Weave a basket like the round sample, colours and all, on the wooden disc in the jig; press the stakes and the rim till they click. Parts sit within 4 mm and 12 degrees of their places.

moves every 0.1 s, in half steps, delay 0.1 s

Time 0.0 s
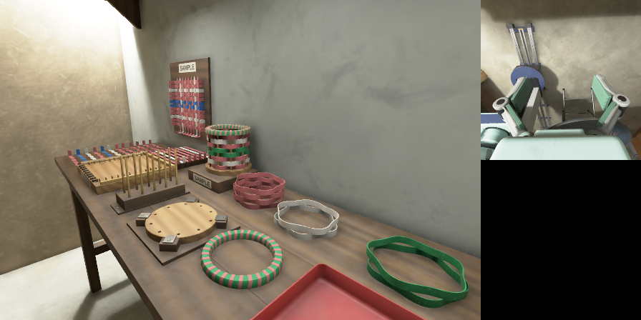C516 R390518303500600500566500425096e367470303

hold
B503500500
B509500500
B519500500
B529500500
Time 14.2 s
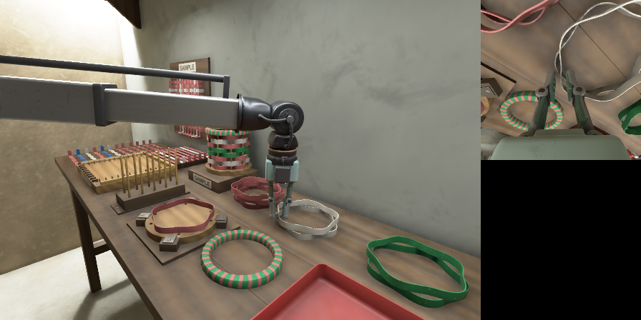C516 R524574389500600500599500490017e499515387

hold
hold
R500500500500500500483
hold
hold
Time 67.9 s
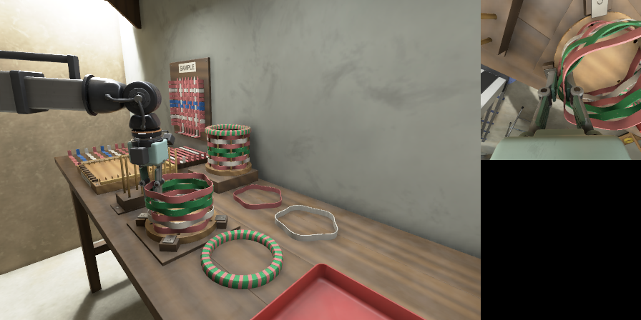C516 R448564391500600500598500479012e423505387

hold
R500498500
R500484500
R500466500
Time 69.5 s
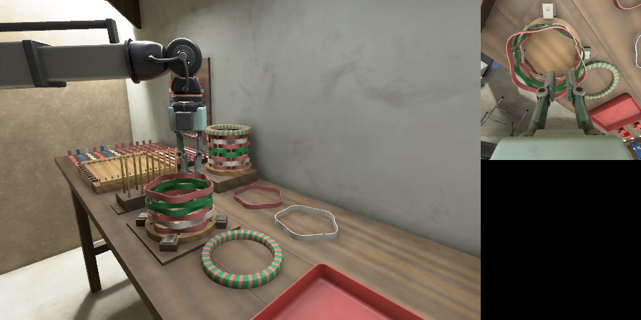C516 R475544387500600501600500501017e448489385

R632528479498466500500
R629542480498466500500
R623556481500466498500
R619566482500468498500
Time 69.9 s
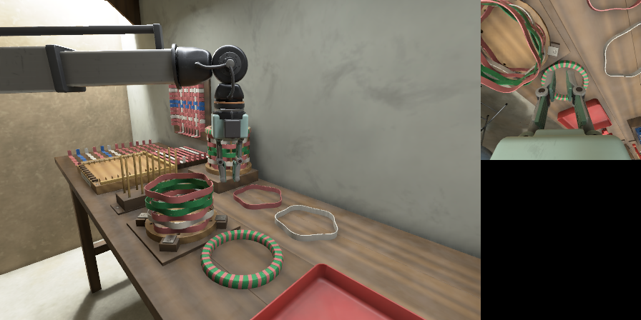C516 R494548384499600500598501518017e470492382

R615574482500468498500
R613576483500468500500
R608576485500468500500
R600570485500472500500
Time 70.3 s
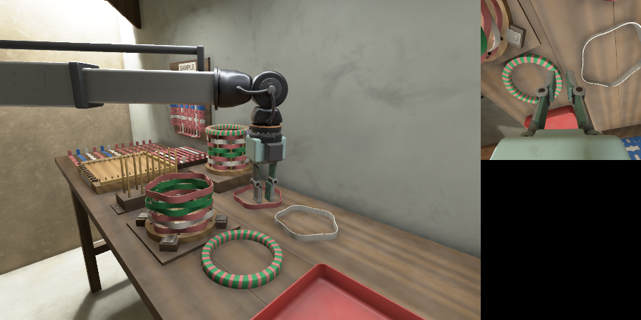C516 R516561381499600500592500538017e489502380

R579556488500478498500
R557540490500484498500
R532522493
R515510497
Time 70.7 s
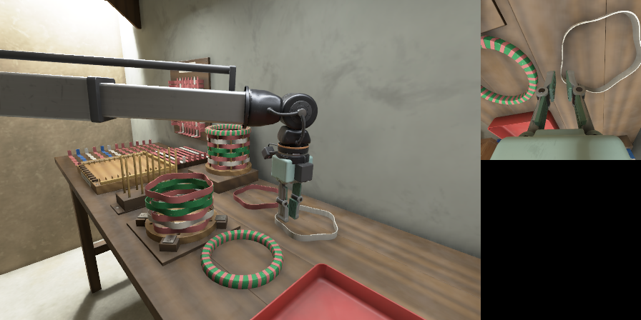C516 R528569379500600500587500549017e503510378

hold
hold
hold
R498508500500506500500
R496518499500510500500
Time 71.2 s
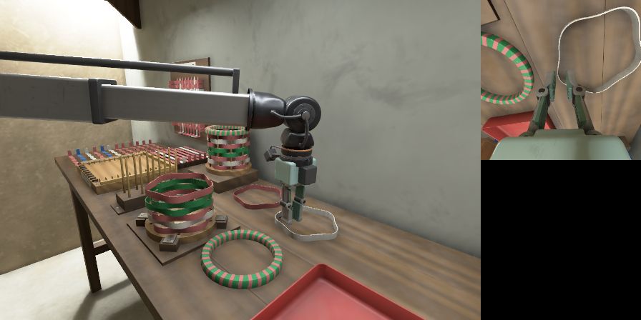C516 R530570379500600500587500550017e505512377

R494530497500514500500
R494538497500514500500
R496536497
R498530500
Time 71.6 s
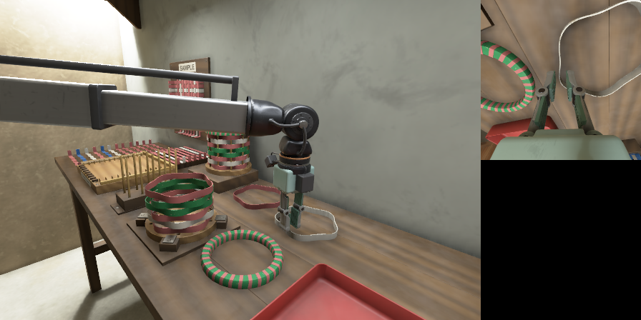C516 R529574378500600500590500545017e504515377

R500520500
hold
hold
R500500500500500500483
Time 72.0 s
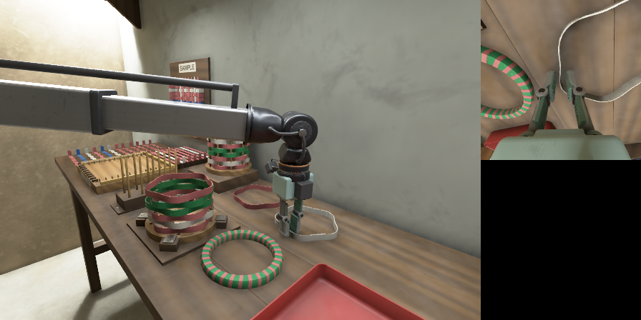C516 R529578378500600500590500543017e504519377

R500500500
hold
hold
hold
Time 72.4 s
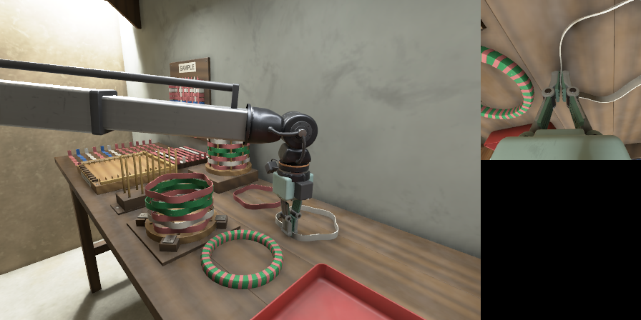C516 R529578378500600500590500543002e504519377

hold
R496484499
R490466500
R464440500
R435422499
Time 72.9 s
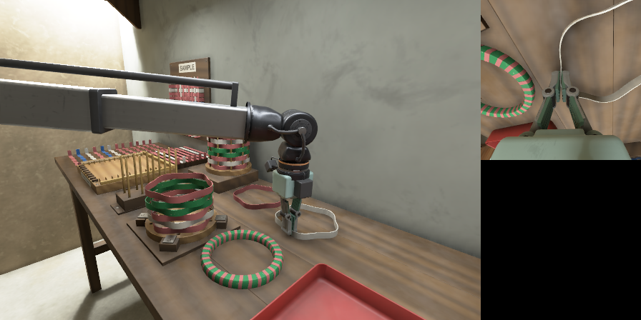C516 R528576378500600500590500543002e503517377

R409410498
R395408498
R389408497
R385410496
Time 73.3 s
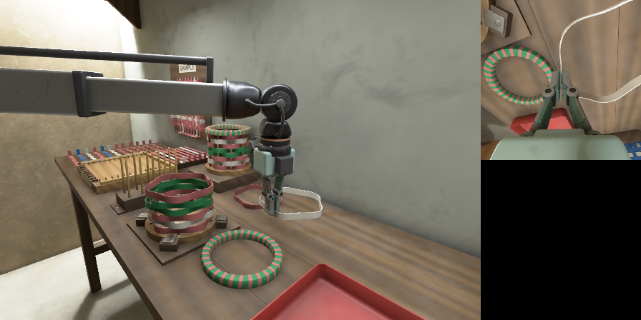C516 R518565378500600500590499543002e491505377

R381416497500502502500
R375428496
R369444497
R363460496
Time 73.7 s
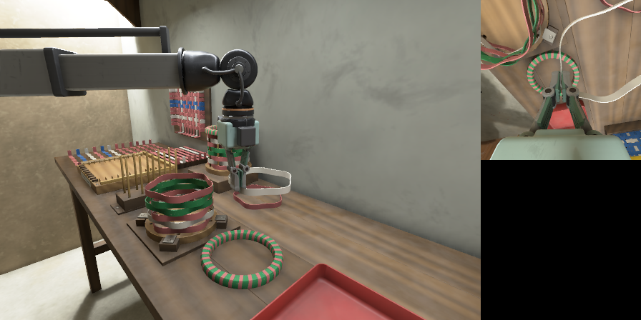C516 R499550377500600500591500542001e472493376

R358476497
R356490497
R357502495
R367508495
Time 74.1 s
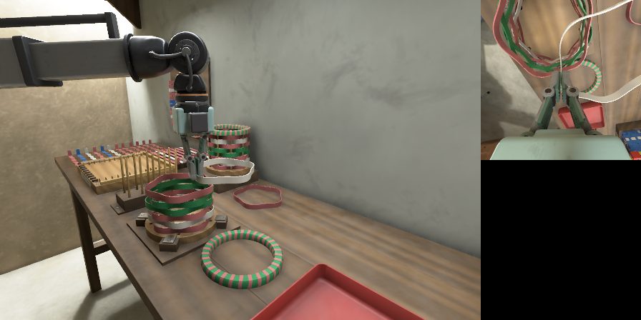C516 R474544377500600500591500542001e449488376

R393508497
R423508499
R456512498
R480518498
